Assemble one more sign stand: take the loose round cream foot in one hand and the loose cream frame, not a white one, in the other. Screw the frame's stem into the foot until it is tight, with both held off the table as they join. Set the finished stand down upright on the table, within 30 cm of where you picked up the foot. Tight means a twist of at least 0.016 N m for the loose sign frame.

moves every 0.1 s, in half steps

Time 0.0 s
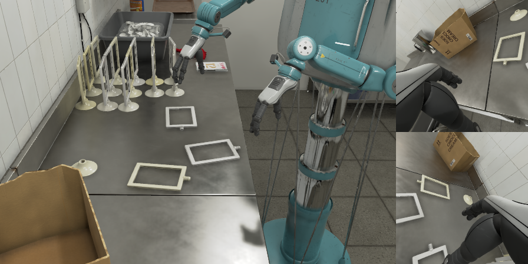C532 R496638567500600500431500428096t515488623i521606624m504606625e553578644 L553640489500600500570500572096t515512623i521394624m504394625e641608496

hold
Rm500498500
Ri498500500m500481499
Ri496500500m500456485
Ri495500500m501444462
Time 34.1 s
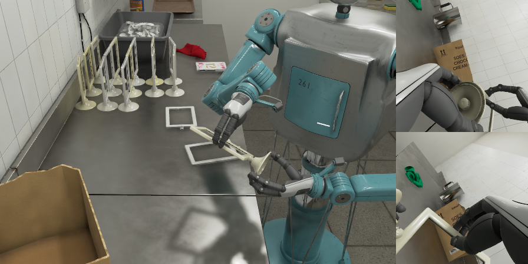C532 R519637459456584467465450421009t515534624i524558625m507559625e521650547 L547652454422460549560479577078t515499625i521404625m504408625e669661458

L500500502443482536500
L500500500469490521500e477498487
L500498500488496508500
hold
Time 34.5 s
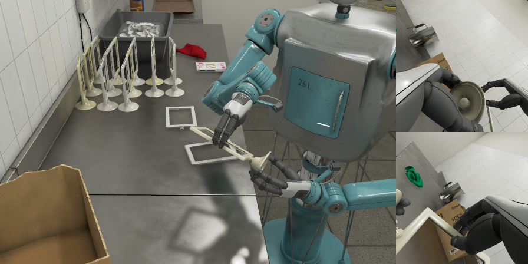C532 R519637459456584467465450421009t515534624i524558625m507559625e521650547 L547652455425461553553512584078t515499625i521404625m504408625e664661456

hold
Lt501491500i500507501m501501500
Lt500497500i500502500m500501500
Lt500501500i500499500m500499500
Lt500501500i500499500m500498500
Lt500501500i500498500m500497500
Lt500502500i500498500m500497500
Rt502516495m499491496 Lt500506500i500498501m500493500
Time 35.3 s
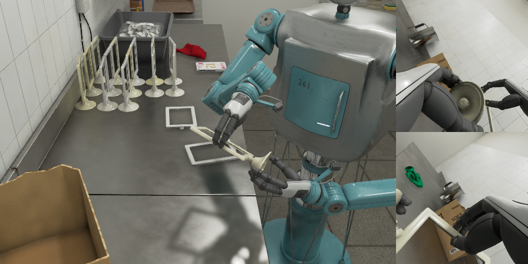C532 R519637459456584467465450421009t515534624i524558625m507559625e521650547 L547652455425461553553511584083t514502624i521401625m504406625e664661456

Lt501510499i500493499m500488500
hold
hold
hold
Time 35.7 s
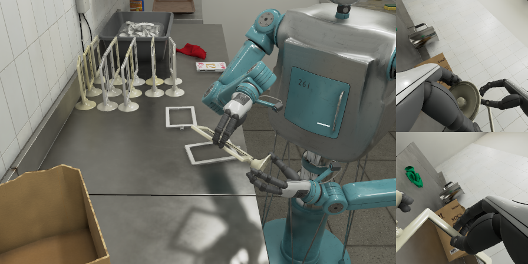C532 R519637459456584467465450421009t515534624i524558625m506558625e521650547 L547652455425461553553511584096t515512623i521394624m504394625e664661456

hold
L500502498502500498500
L506502494505498486500
L514504489511498474500
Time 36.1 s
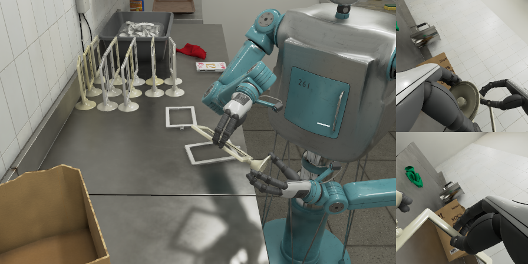C532 R519637459456584467465450421009t515534624i524558625m506558625e521650547 L547652455424462552553509584096t515512623i521394624m504394625e666661457

L518504489523504463500
L516504489538510454500
L508502492560518448500
L502502498578524447500
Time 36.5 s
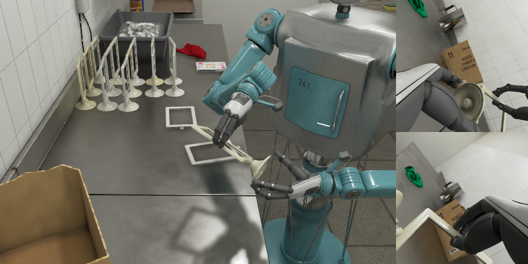C532 R519637459456584467465450421009t515534624i524558625m506558625e521650547 L550653452417474549555467576096t515512623i521394624m504394625e674661460

L500502500586526447500e489490476
L500504500586528447500
L500504498586528447500
L498506498586526447500
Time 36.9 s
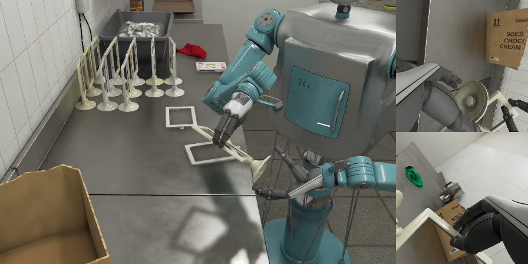C532 R519637459456584467465450421009t515534624i524558625m506558625e521650547 L550654452417475549545417534096t515512623i521394624m504394625e670657452

L498504500586526447500
Rt501517494m499493497 L500502500586528447500
L500502502586528449500
L500502502586526449500
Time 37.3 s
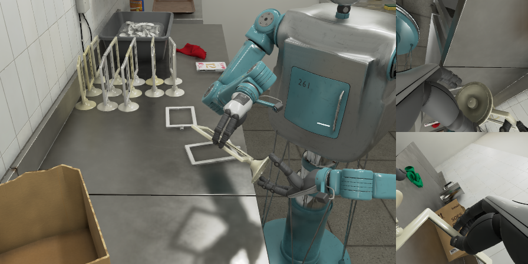C532 R519637459456584467465450421009t515534624i524558625m506558625e521650547 L550654451417475549509406468096t515512623i521394624m504394625e659652443

L500502504588526448500
L500500502588528448500
L500500502586528449500
L500502502586528449500
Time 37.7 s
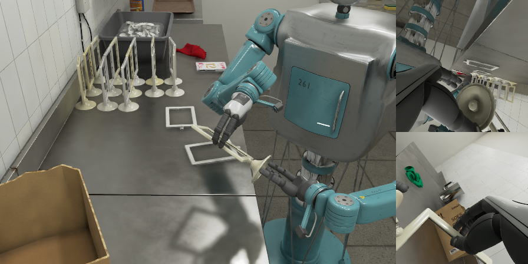C532 R519637459456584467465450421009t515534624i524558625m506558625e521650547 L550654452417475549469448420096t515512623i521394624m504394625e644650441

L500502504586526447500
L500500502586526447500
L502500502586526449500
L502500502586526449500
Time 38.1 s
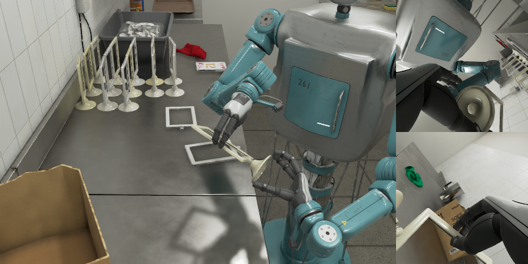C532 R519637459456584467465450421009t515534624i524558625m506558625e521650547 L550654452417475549445529422096t515512623i521394624m504394625e631650445

L502500502586526447500
L500500502588526446500
L502500502588526448500
L502500502588526448500
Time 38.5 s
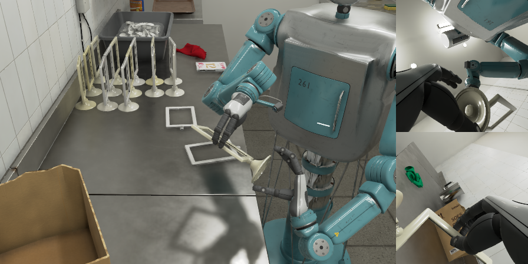C532 R519637459456584467465450421009t515534624i524558625m506558625e521650547 L550654453417475550457585471096t515512623i521394624m504394625e631657453

L502498500586526449500e566548547
Rt500517494 L502496500586526449500
L502498500588526448500
L502498500588526446500
